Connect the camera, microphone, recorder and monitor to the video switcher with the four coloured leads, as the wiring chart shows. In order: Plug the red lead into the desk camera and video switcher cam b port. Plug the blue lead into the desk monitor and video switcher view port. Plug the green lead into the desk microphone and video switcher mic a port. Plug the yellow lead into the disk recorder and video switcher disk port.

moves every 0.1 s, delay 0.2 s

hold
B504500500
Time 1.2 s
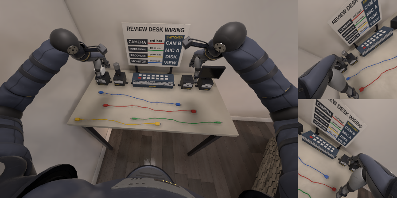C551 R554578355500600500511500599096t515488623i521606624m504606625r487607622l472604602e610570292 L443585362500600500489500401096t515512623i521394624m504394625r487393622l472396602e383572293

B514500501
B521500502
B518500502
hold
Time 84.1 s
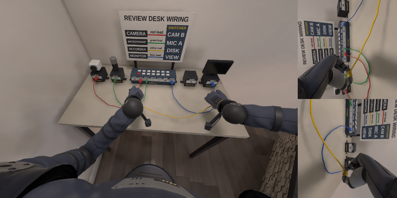C551 R593616339560571536448500586005t515532624i515561626m506545563r490543556l478542551e636546257 L481616346444571544438499422007t515469624i516439625m507455562r490458556l478458551e436625276

R488505522500482500500 L527507520500518499500t502480493i503520492e492490517
R485506522500482501500 L525507520500518499500t502478492i503522491
R485506522500482501500 L525507520500519499500
R486506522500483501500 L525507520499519499500i504521491
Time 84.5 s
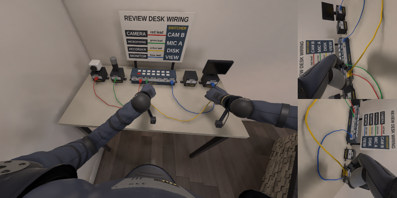C551 R591618349549571551427501568005t515532624i515561626m506545563r490543556l478542551e635545259 L496618355458571557419499441006t515468624i516439624m507455562r490457556l478458551e434621285

R486506522500483500500 L525507520499519499500
R485506522500482500500t502521492i504478491 L525507521500519499500
R485506523500482501500t503523491i505476490 L524507521500518499500
R486506524500482501500t502521492i504478491 L525507521500518499500
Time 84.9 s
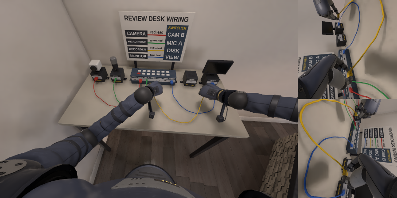C551 R583621359533571562412501547005t515532624i515561626m506545563r490543556l478542551e631544267 L508621364475571566406499466006t515468624i516439625m507455562r490457556l478458551e434616292

R488509525500482500500t502519494i504480493 L527508523500519499500
R490510527501483500500t502517495i503483494 L527510526500518499500
R494512528500486500500t501514496i502486495 L524512528500514499500
R499513528500490500500t502516495i502483494 L521513527500511499500
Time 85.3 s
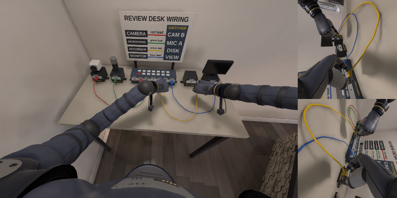C551 R577625370515571569402501521006t515532624i516561626m506545563r490543556l478542551e624543279 L521625374494571570400498493006t515468624i517439625m507455562r490457556l478458551e437609301

R501509524500494501500t502512496i502488496 L514509524500507498500
R501504519500497501500 L507505519
R500500510 L502502510500501499500
R500500502t501512497i501488496 L500500503t502485495i501514495r500499499
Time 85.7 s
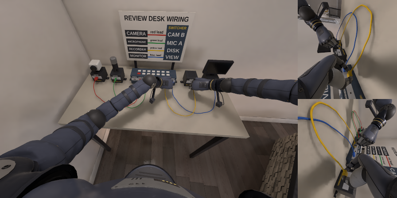C552 R576630383505572570400500507007t515531624i516561626m506545563r490543556l478542551e617547288 L530630386504571570400499507006t515468624i517439625m507455562r490457556l478458551e443603306

Lt502492498i500508498
hold
hold
R499499503500500499500 L500498503498500499500
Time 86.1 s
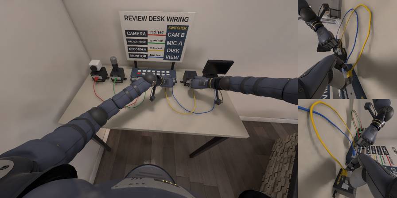C551 R576630384505571570400500507007t515531624i515561626m506545563r490543556l478542551e616548289 L530630387505571570400500507007t516469624i515438625m507455562r490457556l478458551e443603307

R499497506499500499500 L500497506498501499500t501489497i502511497
R499497506 L500498507
R500499505 L500499505499500500500
R501501504 L500500504499500500500
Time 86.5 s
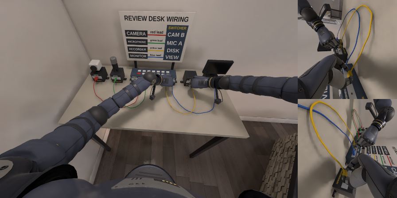C551 R576629385505572569400500507007t515531624i515561626m506545563r490543556l478542551e615547291 L530629388506572569400501508007t516469624i516439625m507455562r490457556l478458551e444601309

R501500503 L500500504
R501500504 L499500504
R501500504 L498500504
R501500504t501514496i502487496
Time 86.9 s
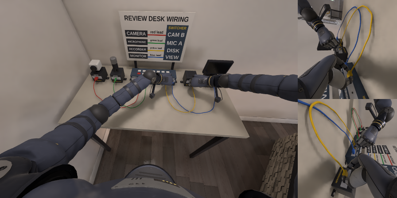C551 R576629387505572569400500507007t515531624i515561626m506545563r490543556l478542551e613547292 L531629390506573568400501508007t516469624i516439625m507455562r490457556l478458551e445600310

Rt501516495i502485495 Lt501487496i502514495
Rt501519494i503482494 Lt500484495i502516494
Rt502521492i504480492 L499501503t501482494i503518493
Rt502523492i504477491 Lt501479493i503520492
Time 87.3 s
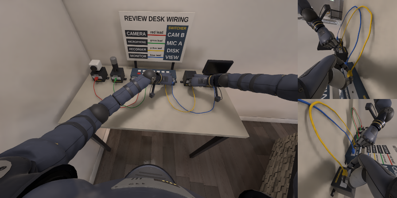C551 R576629388505572569400500507006t516531624i515561626m506545563r490543556l478542551e613548293 L530629391506573568400501508007t516469624i516439625m507455562r490457556l478458551e445600310

Rt502525490i504475489 Lt502477492i504522491
Lt502476491i504523490
Rt503529488i506471487 Lt502472489i504527487
R502501504t503534484i507466482 L499501503t503466485i502533483
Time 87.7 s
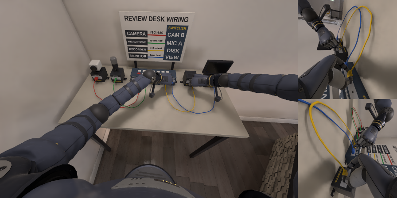C551 R576629388505572569400500507006t516532624i516561626m506545563r490543556l478542551e613548293 L530629391506573568400501508006t516468624i519439625m507455562r490457556l478458551e445600310

R504501506t503535483i507465481 L498501506t504466484i505533482
R504501508 L498501509t505465484i506533482
R505501510i507464481 L497502510
R506502511e498506502 L496503511
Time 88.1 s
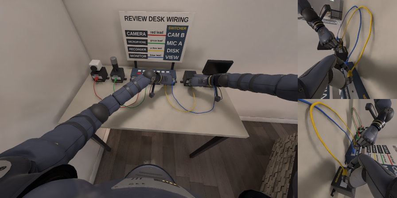C551 R577629389505572569400500506005t516533624i516561626m506545563r490543556l478542551e612548294 L530629392507573568400501509005t515468624i516440625m507455562r490457556l478458551e446599311

R506503512e499507502 L495504513
R507503513e498507502 L495504514e501497502
R508503514e497506502 L495504515e502495502
hold
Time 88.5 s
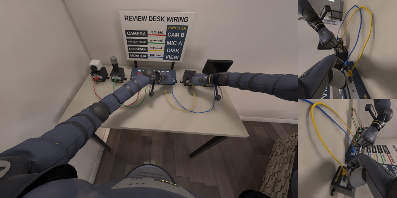C551 R577628391504572569400500506004t516533624i516561626m506545563r490543556l478542551e612550295 L530628394507573568400501509005t516467624i516439625m507455562r490457556l478458551e446598312

L494503512
Lt502468485
hold
Rt503531485i506464481 L495504511t502470486i506534483
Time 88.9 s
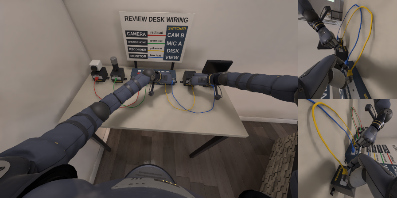C551 R577629391503572569400500505004t516534623i516562626m506545563r490543556l478542551e612551295 L530629395507573568400501509005t517466624i516438625m507455562r490457556l478458551e447598313

R505502507t502528487i505466483 L496503508t501472488i505531485
R503501504t502527489i505468485 L497502504t501474489i505530486
R501501501t502525490i505469486 L498502501t500476490i504529487
R500501499t502525490i504470487 L499502498i504528488
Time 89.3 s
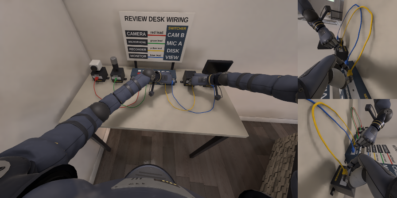C551 R577629390504572569400500506004t516534623i517562626m506545563r490543556l478542551e613550294 L530629393507573568400501509005t517467624i517438625m507455562r490457556l478458551e446599311

R500500498t503525490i505472487 L499501497t501477491i504527488
R499499497t503525490i505473488 L500500496
Rt503522492i504476490 Lt503478491i505526488
Rt502514496i503484495m500501499
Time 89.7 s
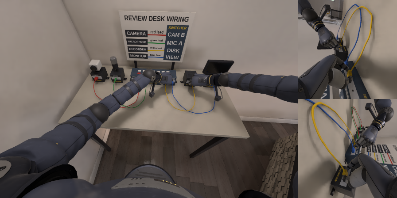C552 R577629388505572569400500507005t515533624i515561626m506545563r490543556l478542551e614549291 L530629391506573568400501508005t514467624i515438625m507455562r490457556l478458551e445599309

Rt503517495i503483494
Rt503520493i503480493
Rt504523491i504476490m500500501
R500499501t504525490i505474489 L500499500i505525489
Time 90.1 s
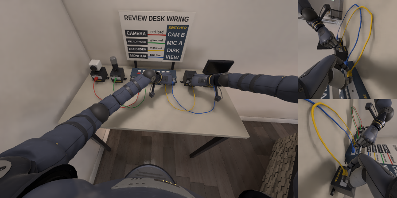C552 R577629388505572569400500507006t515532624i515562626m506546562r490543556l478542551e614549291 L530629391506573568400501508006t514468624i515439625m507455562r490457556l478458551e445599309

R501499503t503519493i503480492 L500499502t502483494i503519493
Rt500506498i500493498m500500499 L500499502t500494498i501506498
R501499502t499499500i500501500 L500500502t499501500i500499500
Rt499497500i499502500 Lt499502500i500498500
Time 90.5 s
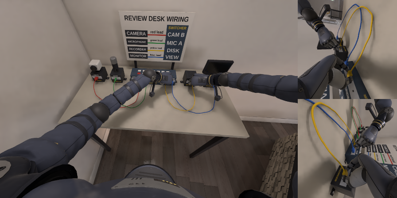C551 R577629389505572569400500507007t516532624i516562626m506545562r490543556l478542551e613549292 L530629393506573568400501508007t515469624i515438625m507455562r490457556l478458551e446599311

Rt499497500i499503500 Lt499503500i500497500
Rt500496500i500503500 Lt500504500i500496500
Rt500493500i500508499m500498504r500498504l500498504 Lt500507500i499492500m500501505r500502504l501502502
Ri500506499m500498507r500499504l500499503 Lt501505500i500495500m500501506l501503503
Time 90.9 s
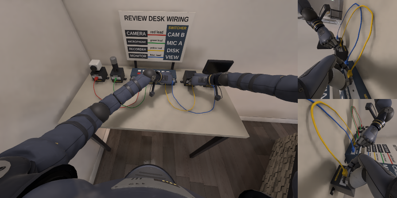C551 R577629389505572569400501507012t515529624i515566626m506545562r490543556l478542551e613549292 L530629393506573568400501508012t514472624i515435625m507455562r490457556l478458551e446599310

Ri500503499m500498508r500498507l501498505 Lm499500506r500502507l500501504
Rm500500506l500500503 Lm499500506r500500504l500501503
Ri500499500m500500503r500499505l500500503 Lm500500506r500500502
Rm500500502r500500502l500500502 L500500499m500500502r500500502l500500502
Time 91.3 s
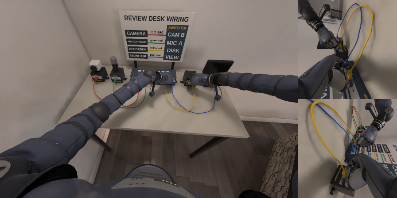C551 R577629389505572569400501507019t515523624i515571625m506543570r490540563l479540556e613549292 L530629393506573568400501508019t515477624i515430625m506456570r490459562l478460555e446599310

R499499498m500500502r500500502 L501499497m500500502l500500502
R499495494m500500502l500500501 L500495493r500500502
R499489489m500501502l500500501 L499489489r500500502l501500502
R498483483 L498483484m500500501
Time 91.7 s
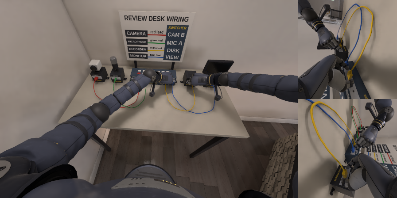C552 R577628388505572569400501507019t515523624i515571625m506543573r490540566l478540558e614548291 L531628391506573568400501508019t515477624i515430625m506457573r490459564l478461558e445599310

R498478478l501499501 L497478479r500501501
R498474473m500500501 L497473473l500500501
R498471469 L497471469
R498470467 L498470467
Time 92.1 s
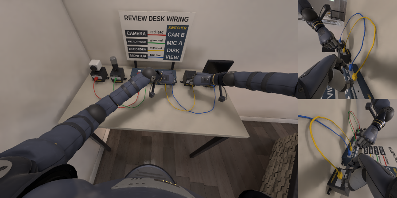C551 R576619379505572569400501507019t515523624i515571625m506543574r490540566l479539559e620539284 L529619382506573568400501508019t515477624i515430625m506457574r490460566l479461559e440601309

R497470467t500494500i500505500 L498470467t500506500i500494500
R497473470t500486500i500514500 L498473470t500514500i500486500
R498477474t500486500 L498477475t500514500i500486500
R499482480i500509500 L498482481
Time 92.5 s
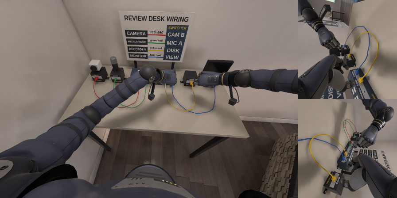C551 R575606365505572570400500507028t515517624i515577625m506543574r490540566l479539559e625527272 L529606368506573569400501508028t515483624i515423625m506457574r490460566l479461560e437601308

R499487486i500503500 L499486485
R500494492 L500493492
R500498498 L500498498
hold
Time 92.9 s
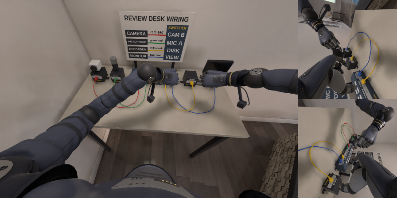C551 R574600358505572569400500507041t515508624i515585625m506543574r490540566l479539559e629525265 L528600361506573568400501508041t515492624i515415625m506457574r490460566l479461560e436600309

hold
hold
hold
hold
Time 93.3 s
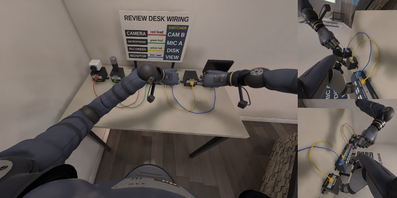C551 R575600358505572569400500507041t515508624i515585625m506543574r490540566l479539559e629525264 L528600361506573568400501508042t515492624i515414625m506457574r490460566l479461560e436600308

hold
L500500500
hold
hold
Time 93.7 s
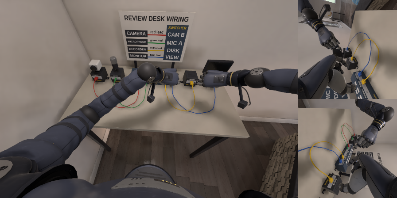C551 R575600358505572569400500507041t515508624i515585625m506543574r490540566l479539559e629525264 L528600361506573568400501508042t515492624i515414625m506457574r490460566l479461560e436600308

hold
hold
hold
hold
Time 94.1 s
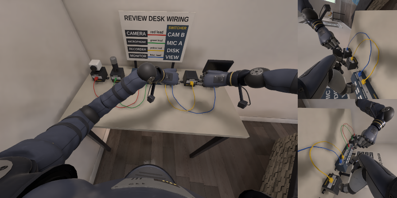C551 R575600358505572569400500507041t515508624i515585625m506543574r490540566l479539559e629525265 L528600361506573568400501508042t515492624i515414625m506457574r490460566l479461560e436600309

done
